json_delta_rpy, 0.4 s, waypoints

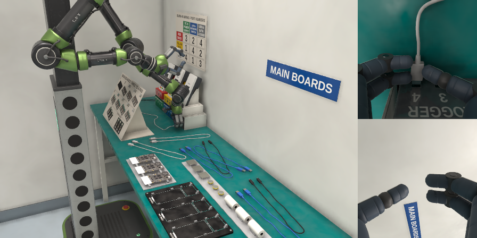R 387 -234 1265, 98 -4 19, -19 1 98, 21, tips 0 -20 129, 12 18 130, -12 18 130. L 455 21 818, 2 3 -100, 4 100 3, 11, tips 0 14 129, 12 -14 130, -12 -13 130. Base. Camera -220 -1547 1557, 37 85 -38, 92 -40 0

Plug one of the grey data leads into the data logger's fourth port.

{"right": {"position": {"x": 0.0, "y": -0.6, "z": -0.1}, "thumb": {"thumb_x": 0.0, "thumb_y": 0.4, "thumb_z": -0.4}, "index": {"index_x": 0.0, "index_y": 1.1, "index_z": 0.3}, "middle": {"middle_x": 0.0, "middle_y": 1.1, "middle_z": 0.3}}, "left": {"position": {"x": 2.2, "y": -0.7, "z": -0.3}, "rotation": {"roll": 0.0, "pitch": -0.1, "yaw": 0.0}, "grip": 0.00, "thumb": {"thumb_x": 0.0, "thumb_y": -6.9, "thumb_z": -3.3}, "index": {"index_x": 0.0, "index_y": 6.9, "index_z": -3.9}, "middle": {"middle_x": 0.0, "middle_y": 5.5, "middle_z": -2.8}}, "base": {"forward": 0.2, "left": -0.1, "turn_left": 0.0}}
